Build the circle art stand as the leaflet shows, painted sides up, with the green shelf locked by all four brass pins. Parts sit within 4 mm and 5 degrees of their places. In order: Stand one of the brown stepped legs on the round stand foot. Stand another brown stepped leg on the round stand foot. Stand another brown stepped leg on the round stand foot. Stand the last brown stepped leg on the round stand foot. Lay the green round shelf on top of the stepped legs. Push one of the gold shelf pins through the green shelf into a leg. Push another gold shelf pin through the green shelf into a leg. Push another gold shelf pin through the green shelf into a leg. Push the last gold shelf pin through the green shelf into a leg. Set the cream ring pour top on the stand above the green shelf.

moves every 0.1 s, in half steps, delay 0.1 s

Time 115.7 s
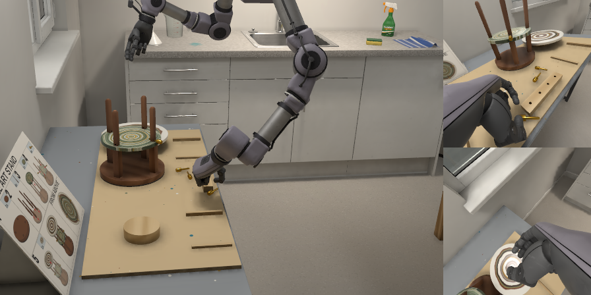C524 R418619747489565425456565562026t516526624i522568626m505567625r489540566l473538559e500601807 L497692626518593533596490474011t516472608i522435610m505456574r489460566l473462560e565593622

L499544501
L500538500
L500528500
L501516499
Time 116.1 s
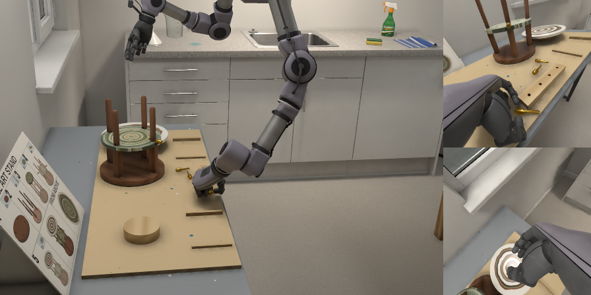C524 R418619747489565425456565563026t516526624i522568626m505567625r489540566l473538559e500601807 L497701626517592534596491475011t516472608i522435610m505456574r489460566l473462560e558598627

hold
hold
hold
Lt500497500i500503500
Lt500495500i500505500
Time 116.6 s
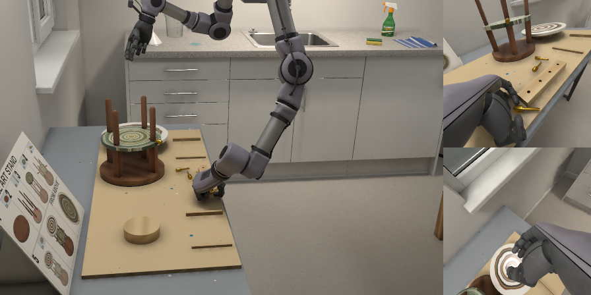C524 R418619747489565425456565562026t516526624i522568626m505567625r489540566l473538559e500601807 L497703626517593534596491475011t516472608i522436609m505456574r489460566l473462560e557599628

hold
L501500501t500497500i500505500
Li500505500
Lt500498500i500502500
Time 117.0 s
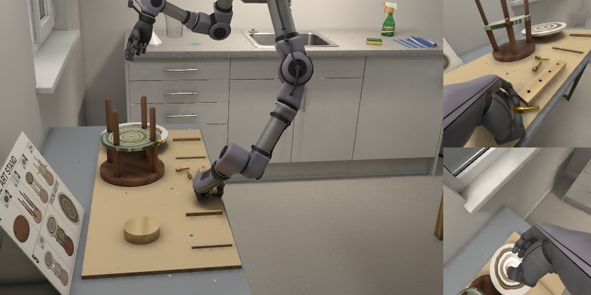C524 R418619747489565425456565562026t516526624i522568626m505567625r489540566l473538559e500601807 L497703626517593534596491475003t516467608i522441610m505456574r489460566l473462560e557599628

Lt500500499i500502499
Lt501497498i500504497m500500497r500500498l500500498
Lt501494497i500506496r500500497
Lt501495498i500504498m500500497l500500497
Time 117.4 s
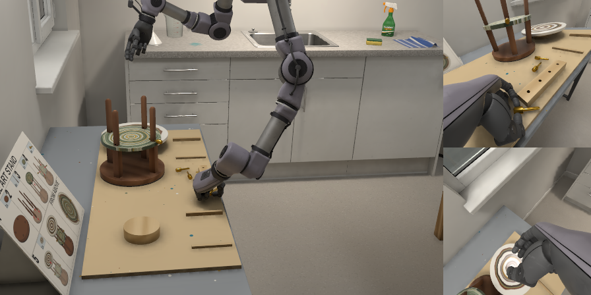C524 R418619747489565425456565563026t516526624i522568626m505567625r489540566l473538559e500601807 L497703626517593534596491475003t515467608i522442609m505456573r489460565l473462559e557599628

L500494500t501496499m500500497r500500497
L500484500t501498499i500503499m500500497r500500497l500500498
L500474500i500503499m500500497l500500498
L500466500m500500497r500499498l500500498
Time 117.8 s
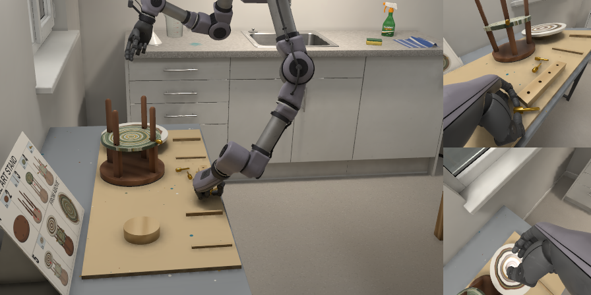C524 R418619747489565425456565562026t516526624i522568626m505567625r489540566l473538559e500601807 L497702626517593534596491475002t516467608i522443609m505456569r489459561l473462556e558598627

L500460500t500497499r500499498l500499498
L500458500
L500466500500500500500
hold
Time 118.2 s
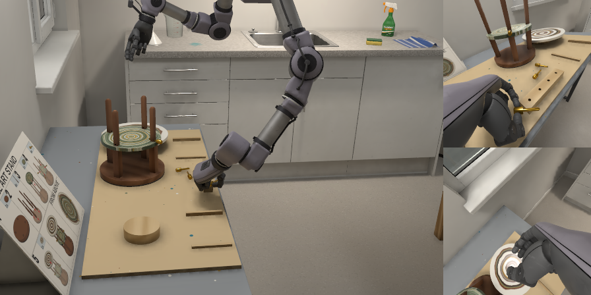C524 R418619747489565425456565562026t516526624i522568626m505567625r489540566l473538559e500601807 L497694626517593533596491475003t515467608i522443609m505456566r488459559l473462554e564594624

hold
hold
hold
L483486497
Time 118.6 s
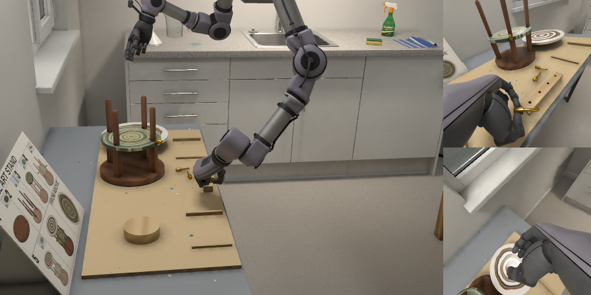C524 R418619747489565425456565563026t516526624i522568626m505567625r489540566l473538559e500601807 L497692627517593533596491475003t515467608i522443609m505456566r488459559l473461553e566593623

L460472494503498500500
L428468490503496500500
L407474491504496501500
L391478490504496501500
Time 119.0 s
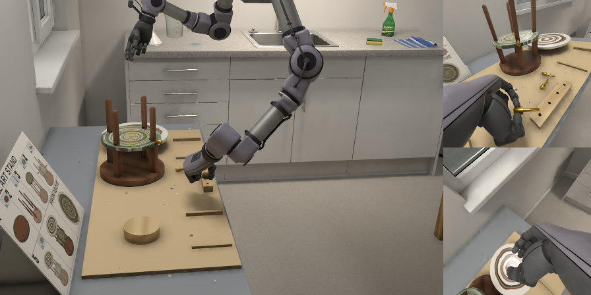C524 R418619747489565425456565563026t516526624i522568626m505567625r489540566l473538559e500601807 L487687625517592535597491477003t515467608i522443609m505456566r488459559l473461553e563593620

L387478488503494500500
L388478490500494500500
L387476491501494501500t501496499i500504499l500499500
L390476491503494500500t501495498m500499499l500499499
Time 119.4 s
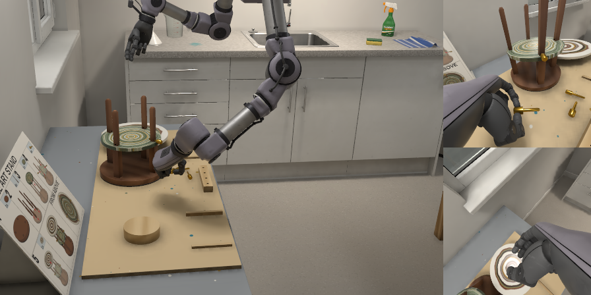C524 R418619747489565425456565563026t516526624i522568626m505567625r489540566l473538559e500601807 L464682623515592537598492480003t515467608i522443609m505456566r488459559l473461553e547598619

L390476491501494499500i500505498m500499498r500499499
L387474494499492499500m500499498r500499498l500499498
L391472498499492499500t502494498i500506497m500500498
L390472499499492499500t502493497i500506496
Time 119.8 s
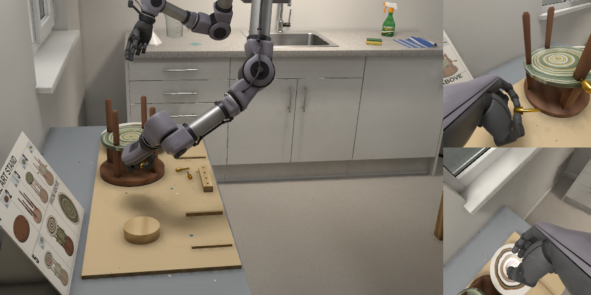C524 R418619747489565425456565563026t516526624i522568626m505567625r489540566l473538559e500601807 L441677622514591539598492485003t515467608i522444610m505455564r488458557l472460552e528600620

L388470506499492499500t502492497i500507496m500500499r500499499
L399470518
L416474526499496501500
L448484532500496500500
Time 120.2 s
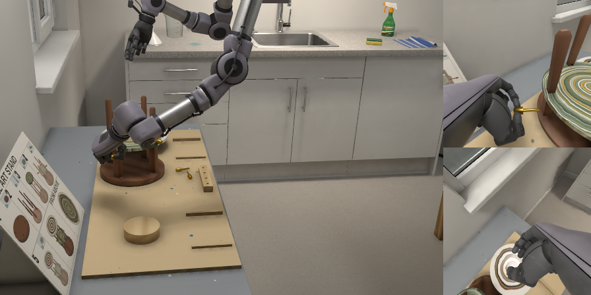C524 R418619747489565425456565563026t516526624i522568626m505567625r489540566l473538559e500601807 L417671626513591539599491489002t515466608i522444609m505455563r488457556l472460551e506598624

L476492535
L496498524500498500500
hold
hold
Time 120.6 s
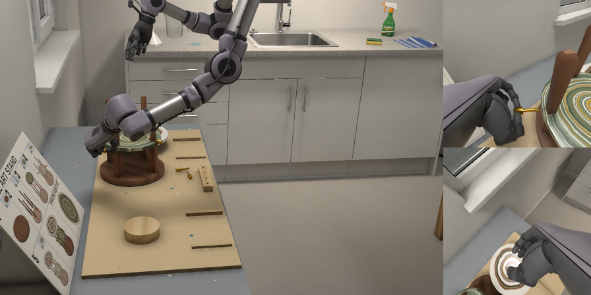C524 R418619747489565425456565563026t516526624i522568626m505567625r489540566l473538559e500601807 L414670630512591539599491491002t515466608i522444609m505455563r488457556l472460551e504599626

L504500507
L508502517500500497500
L508502517
L504500510
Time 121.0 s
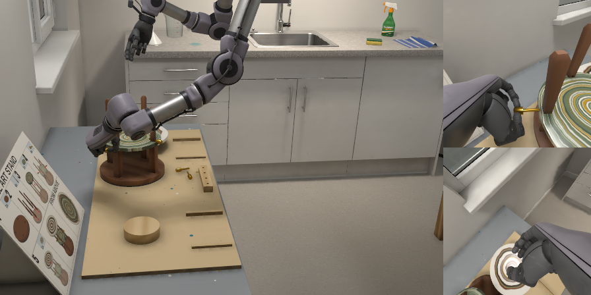C524 R418619747489565425456565563026t516526624i522568626m505567625r489540566l473538559e500601807 L415670632513591539599489491002t515466608i522444609m505455563r488457556l472460551e506599627

L501498507
L503500508
L504500507
L504500507
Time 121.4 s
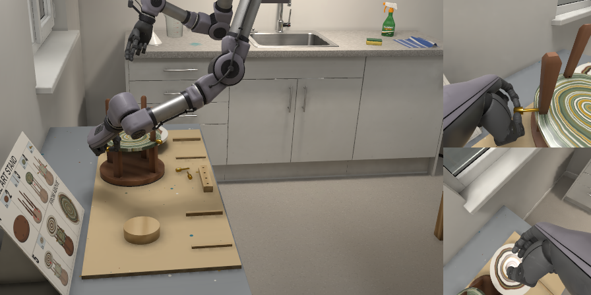C524 R418619747489565425456565563026t516526624i522568626m505567625r489540566l473538559e500601807 L416670634513591539599489491002t515466608i522444609m505455563r488457556l472460551e507600627

hold
hold
hold
L501500504
L504502510
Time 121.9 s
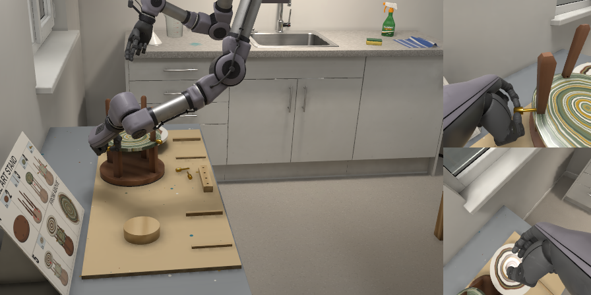C524 R418619747489565425456565562026t516526624i522568626m505567625r489540566l473538559e500601807 L416670635513591539599489491002t515466608i522444609m505455563r488457556l472460551e507600628

L506502514
L506500514
L504500513
L506502511
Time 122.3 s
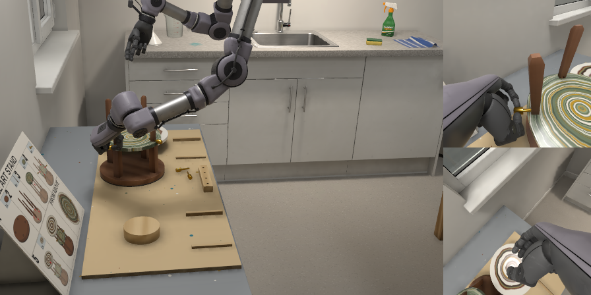C524 R418619747489565425456565562026t516526624i522568626m505567625r489540566l473538559e500601807 L417670638513591539599490491002t515466608i522444609m505455563r488457556l472460551e509601629

L504502507
hold
hold
Lt502495498i500505497
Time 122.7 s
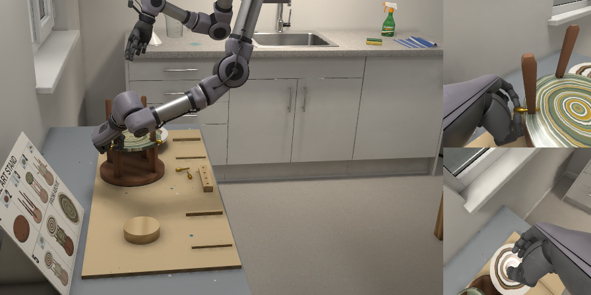C524 R418619747489565425456565562026t516526624i522568626m505567625r489540566l473538559e500601807 L418670639513591539599489491002t515466608i522444609m505455563r488457556l472460551e510602630

Lt501498499i500502499
Lt500501500i500499500
hold
Lt500501500i500499500
Lt500501500
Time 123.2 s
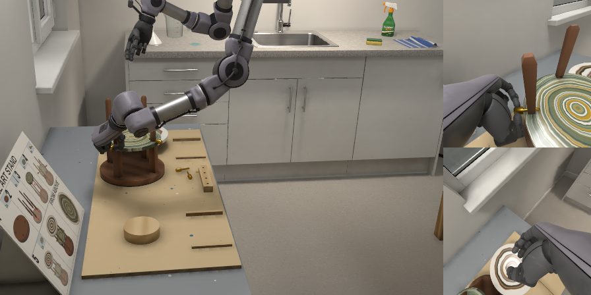C524 R418619747489565425456565562026t516526624i522568626m505567625r489540566l473538559e500601807 L418670639513591539599489491005t515468608i522442610m505455563r488457556l472460551e510602629

Lt500503500i500497500
Lt500506500i501493500m500501503r500501503l500501502
Lt500504500m500501507r500503506l501502505
Lt500501500m500502507r500503507l501502506
L499500499i500499500m500500506r500502506
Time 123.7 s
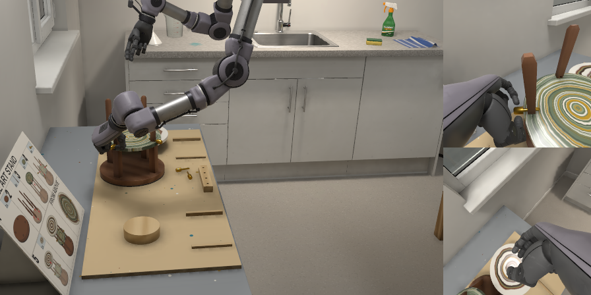C524 R418619747489565425456565562026t516526624i522568626m505567625r489540566l473538559e500601807 L418670639513591539599489491012t515473608i522435610m505456568r488459560l473462555e510602629

L493500482m500500504l500500503
L485498462m500499503r500500502l500500502
L479498450m500500502
L478500452r500500501
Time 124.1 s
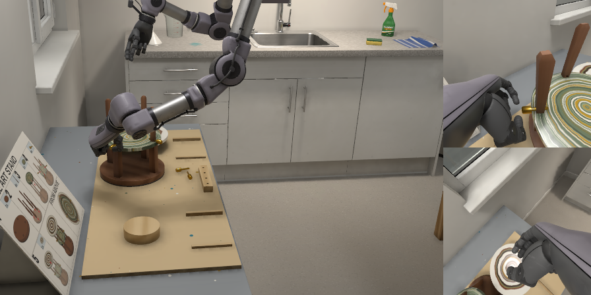C524 R418619747489565425456565562026t516526624i522568626m505567625r489540566l473538559e500601807 L416670634513591539599489491011t515472608i523435610m505456573r489460565l473462559e508600628

L486500469
hold
hold
hold
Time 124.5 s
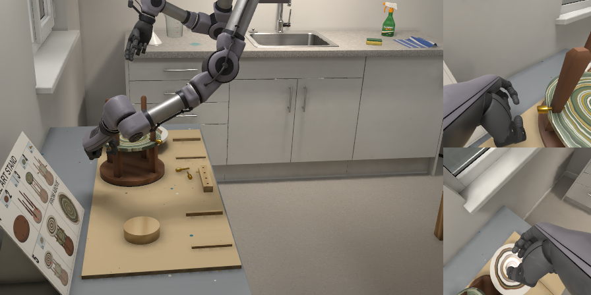C524 R418619747489565425456565563026t516526624i522568626m505567625r489540566l473538559e500601807 L414670628513591540599489491011t515472608i523435610m505457574r489460566l473462559e502597625

hold
Lt500502504i500496506
Lt500513512i501484514
Lt500526516i502470515
Lt500533510i502470508
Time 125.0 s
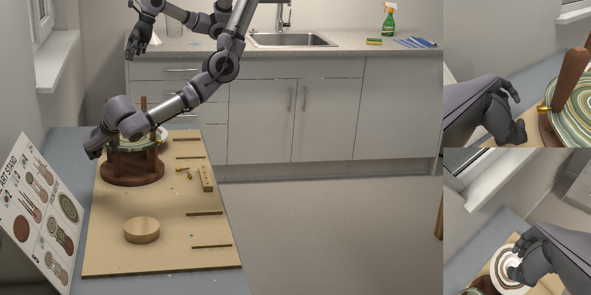C524 R418619747489565425456565562026t516526624i522568626m505567625r489540566l473538559e500601807 L414670628513591539599489491025t515480617i523423622m505457574r489460566l473462559e502598625

Lt501525503i502479500
Li501491498
Lt500506499
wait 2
L521514499499492499500t500496501i500502500
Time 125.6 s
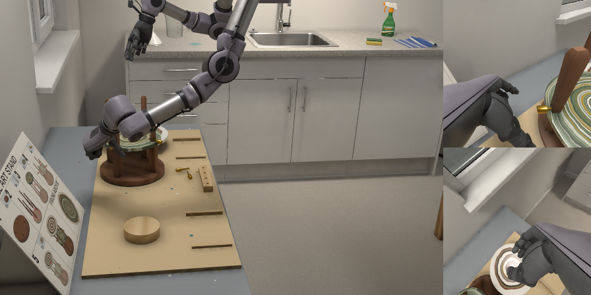C524 R418619747489565425456565562026t516526624i522568626m505567625r489540566l473538559e500601807 L414670629513591539599489491070t515512623i526398626m505457574r489460566l473462559e502598625

L545530500499482499500t500492501i500505500
L574546506499476496500t500489501i499507500
L585548509500472497500t500488501i500505499
L593544517500472500500
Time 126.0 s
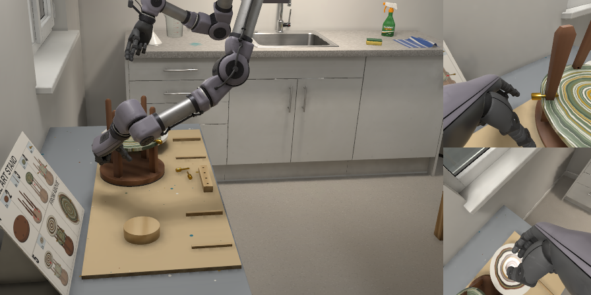C524 R418619747489565425456565562026t516526624i522568626m505567625r489540566l473538559e500601807 L422675629511591540599488501059t515505624i525405628m505457574r489460566l473462559e512601626

L599538523501474501500i500505499
L597530533503478503500t499498498i499507499
L597524536503482503500t500495499i499510499
L599516543503488503500t500492500i499510500
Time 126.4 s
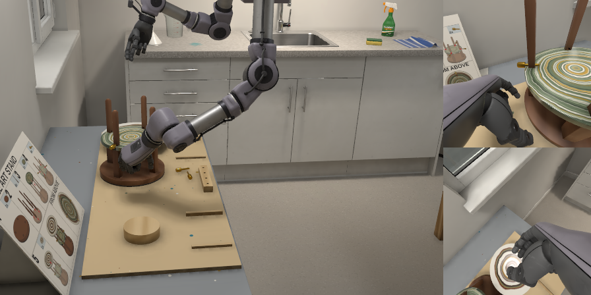C524 R418619747490565425456565562026t516526624i522568626m505567625r489540566l473538559e500601807 L441683633503591541597488519046t515496625i524413626m505457574r489460566l473462559e535604629

L596512546504492504500t500490500i499510500
L594508550506494503500t500490500i499510500
L592508550504496501500t500491500i499511500
L585506549504496501500t500492500i499511500
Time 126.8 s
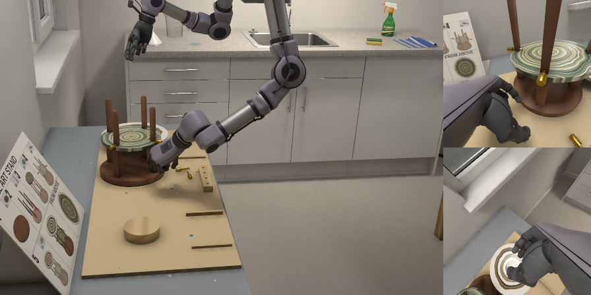C524 R418619747490565425456565562026t516526624i522568626m505567625r489540566l473538559e500601807 L463686644497590544596490527027t515484625i523427625m505457574r489460566l473462559e559601635

L572504541t500492500i500504500
L556504534504498499500t500491500i500504500
L544502527t500498499i500505499
L524500516t500500499i500501500
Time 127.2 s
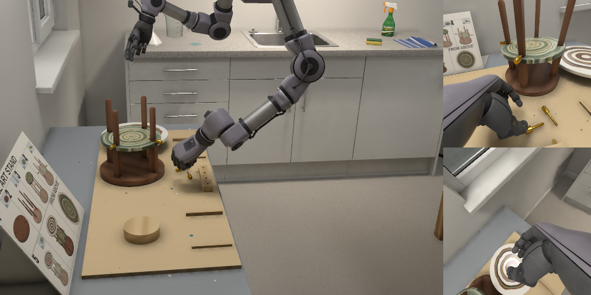C524 R418619748490565425456565562026t516526624i522568626m505567625r489540566l473538559e500601807 L476687651496589545595490528014t515475625i522435626m505457574r489460566l473462559e568598639

L510500507t500498500i500499500
Lt500497500i500501500
Lt500492499i499507498m500500498r500500498l500500499
L500504500t500499500i500500501m500500501r500500501l500500501
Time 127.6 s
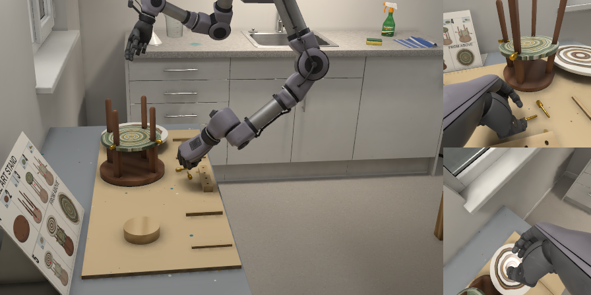C524 R418619747489565425456565562026t516526624i522568626m505567625r489540566l473538559e500601807 L479687653496589546595489528011t515473624i522437625m505457574r489460566l473462559e570598641

L500520500501502501500t500499500i500500501m500500501r500500501
L500538500501504501500t500502501i500496501r500500501l500500501
L499548501
L499546501
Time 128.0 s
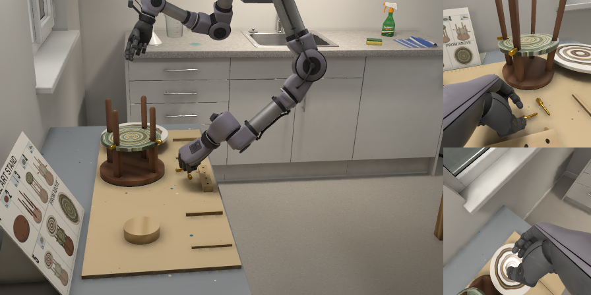C524 R418619747489565425456565563026t516526624i522568626m505567625r489540566l473538559e500601807 L480692653497588547596489527009t515471624i522438626m505457574r489460566l473462560e566600644

L500538500
L501530499
L500516500
hold
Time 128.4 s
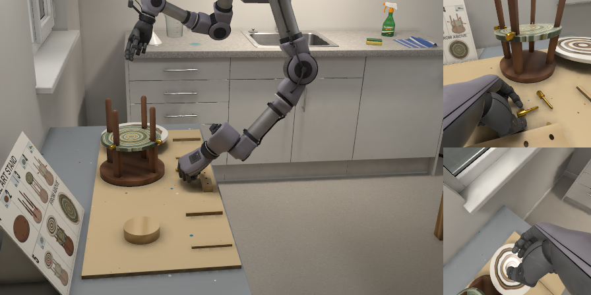C524 R418619747489565425456565563026t516526624i522568626m505567625r489540566l473538559e500601807 L479699653496588547596490527009t515471625i522438625m505457574r489460566l473462560e563603647

Lt500499500
hold
Lt500497500i500500501
Lt500494500i500504501
Li500504500
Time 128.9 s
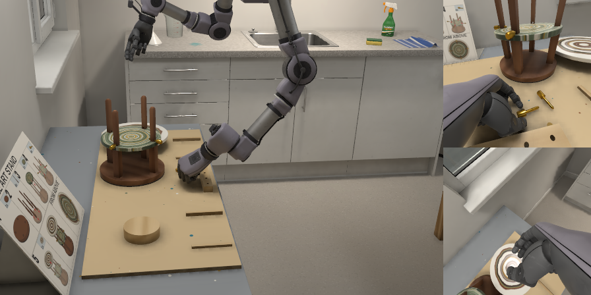C524 R418619747489565425456565562026t516526624i522568626m505567625r489540566l473538559e500601807 L479699653496588547596490527007t515470625i522439626m505457574r489460566l473462560e563603647

Lt500493500i500506500
Lt500494499i500507499
Lt499493499i499508499
Lt500495499i500506498
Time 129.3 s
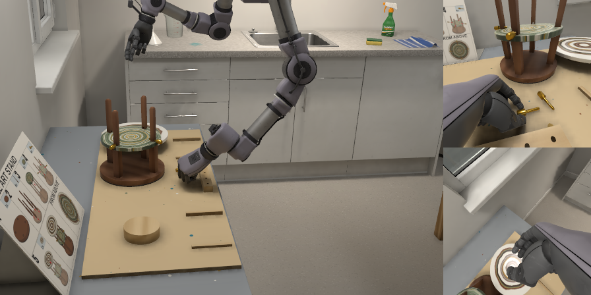C524 R418619747489565425456565562026t516526624i522568626m505567625r489540566l473538559e500601807 L479699653496588547596490527002t515466625i521441627m505457574r489460566l473462560e563603647

Lt500491497i499510496m500500498r500500499l500500499
Lt501486495i499515494m500500497r500500497l500500497
Lt501485495i499516494m500500497
L504504501m500500497r500500497l500500497
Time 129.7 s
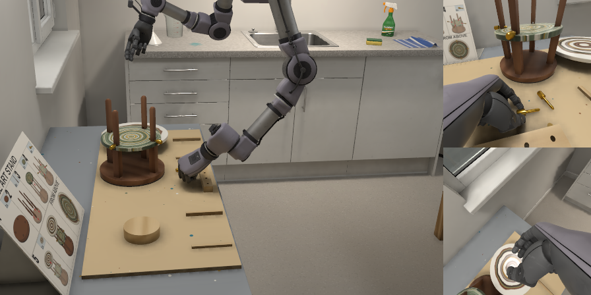C524 R418619747489565425456565562026t516526624i522568626m505567625r489540566l473538559e500601807 L479699653496588547596490527000t515465625i521442626m505457572r489460564l473462557e563603647

L504496501m500500497r500500497l500500498
L503484500m500500497r500500497l500500498
L501470499t503488496i499513495m500500497r500500497l500500498
L500462500t504492498i499509497m500500497r500499497l500500498
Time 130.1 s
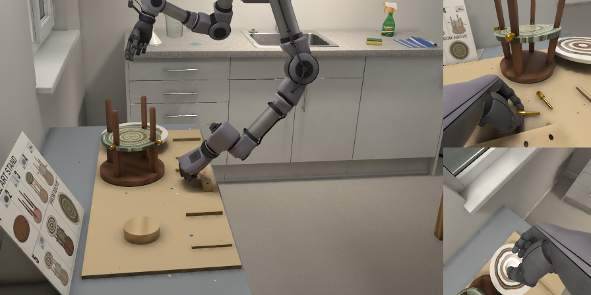C524 R418619747489565425456565562026t516526624i522568626m505567625r489540566l473538559e500601807 L479696653497588547596489527000t512464624i521443626m505457568r489460560l473462555e565601646

L500458500t505492498i499508497m500500497l500499498
L500460500t504491498i499509497m500499498
L499474499t504489497i499511496m500499498r500499499l500499499
L500490500t504487496i499512495m500499498r500499498l500499498
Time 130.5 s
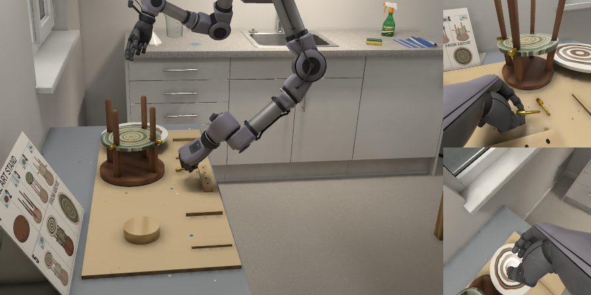C524 R418619747489565425456565562026t516526624i522568626m505567625r489540566l473538559e500601807 L479689653497589546596490527001t514465625i521443626m505456565r488459558l473461553e569599642

Lt503491497i499508497
Lt503492498m500500501r500499500l500499500
L500496503r500500501l500500501
L500482511500504503500r500500502
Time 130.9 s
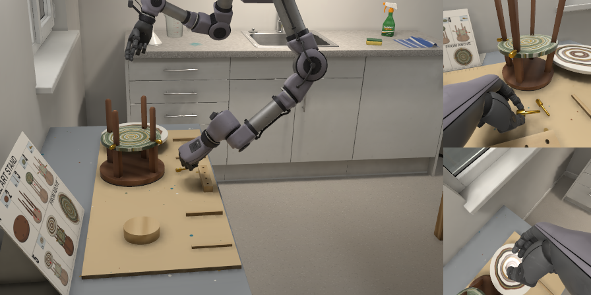C524 R418619747489565425456565562026t516526624i522568626m505567625r489540566l473538559e500601807 L479688653497588547596489527001t514465625i521443626m505455565r488458557l472460552e570598642

L501464524499510504500m500500501l500501501
L507452550500522508500
L511444574500532511500t503491497
L512444586501536513500t503489497i499510497
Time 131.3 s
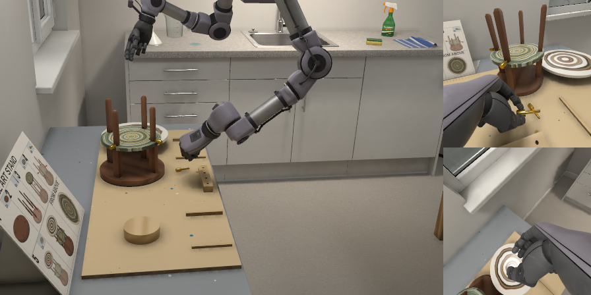C524 R418619747489565425456565562026t516526624i522568626m505567625r489540566l473538559e500601807 L481679663498589546599495513001t514465625i521443626m505455565r488458558l473461553e574596644

L512446584503536514500t504488496i499511496m500500499r500500499l500499499
L515446584503536514500t504487496i499513495m500500498r500499498
L514448579503534514500t504486496i499514495l500499499
L512454569501530513500t504485495i499515494
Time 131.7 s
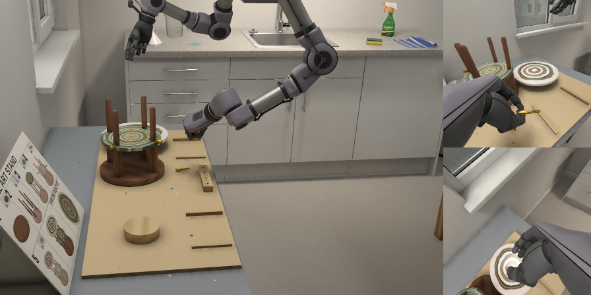C524 R418619747489565425456565563026t516526624i522568626m505567625r489540566l473538559e500601807 L484669678501589546600504491001t515465625i521443626m505455564r488457557l472460552e578595649

L510464555503524511500m500500499r500500499l500500499
L507480533501514507500
hold
Lt504489497i499511496
